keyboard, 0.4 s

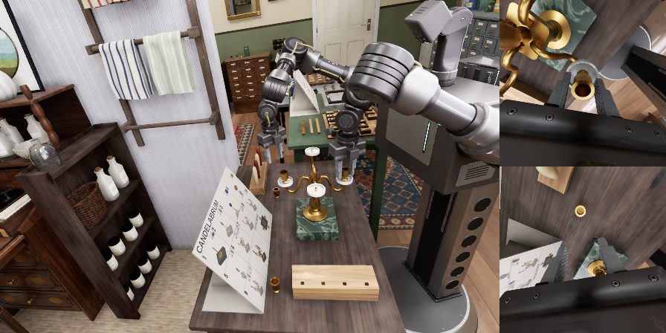R 20 557 975, 2 100 0, 85 -2 52, 49. L 252 552 791, -3 100 0, 97 3 26, 38. Base. Camera 780, -8 51 85, 99 15 0

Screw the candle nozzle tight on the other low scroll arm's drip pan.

L> x21
